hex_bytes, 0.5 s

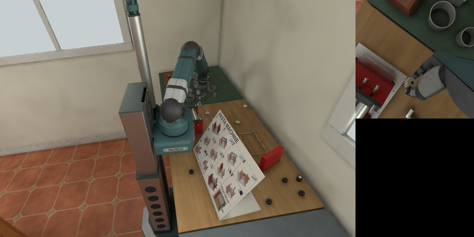R 97 783 1146, -7 58 -81, -9 81 58, 11, tips 15 29 124, 15 64 125, 7 45 63. Base. Camera 865, -5 62 78, 100 8 0

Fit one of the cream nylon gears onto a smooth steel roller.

94A79886CB847D55A2FFF800800800800800800800800800800800800
